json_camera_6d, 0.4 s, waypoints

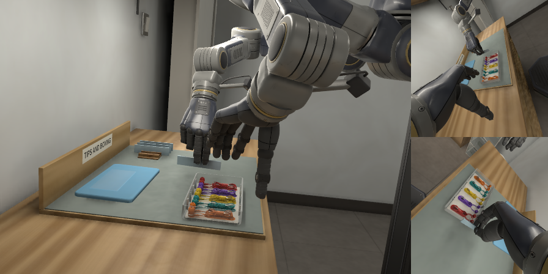R -8 50 925, -10 91 40, -13 39 -91, 0, tips 15 40 124, 23 53 125, 5 53 125, -10 43 56, -22 42 51. L 62 51 602, -14 91 39, 28 41 -87, 96, tips 15 12 123, 21 -106 124, 4 -106 125, -13 -107 122, -28 -104 102. Base. Camera 313, 8 -98 -21
{"right": {"position": [-0.008, 0.050, 0.925], "rotation": [0.987, 0.144, -0.075, -0.126, 0.386, -0.914], "gripper": 0.000, "thumb": [0.015, 0.040, 0.124], "index": [0.023, 0.053, 0.125], "middle": [0.005, 0.053, 0.125], "ring": [-0.010, 0.043, 0.056], "little": [-0.022, 0.042, 0.051]}, "left": {"position": [0.062, 0.051, 0.602], "rotation": [0.949, 0.008, 0.314, 0.283, 0.411, -0.867], "gripper": 0.096, "thumb": [0.015, 0.012, 0.123], "index": [0.021, -0.106, 0.124], "middle": [0.004, -0.106, 0.125], "ring": [-0.013, -0.107, 0.122], "little": [-0.028, -0.104, 0.102]}, "base": [0.000, 0.000, 0.000]}

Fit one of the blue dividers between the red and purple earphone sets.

{"right": {"position": [0.033, 0.067, 0.873], "rotation": [0.984, 0.160, -0.074, -0.140, 0.458, -0.878], "gripper": 0.000, "thumb": [0.016, 0.054, 0.119], "index": [0.021, 0.045, 0.121], "middle": [0.005, 0.047, 0.121], "ring": [-0.010, 0.043, 0.056], "little": [-0.021, 0.042, 0.051]}, "left": {"position": [0.062, 0.051, 0.602], "rotation": [0.949, 0.008, 0.314, 0.283, 0.411, -0.867], "gripper": 0.096, "thumb": [0.015, 0.012, 0.123], "index": [0.021, -0.106, 0.124], "middle": [0.004, -0.106, 0.125], "ring": [-0.013, -0.107, 0.122], "little": [-0.028, -0.104, 0.102]}, "base": [0.000, 0.000, 0.000]}
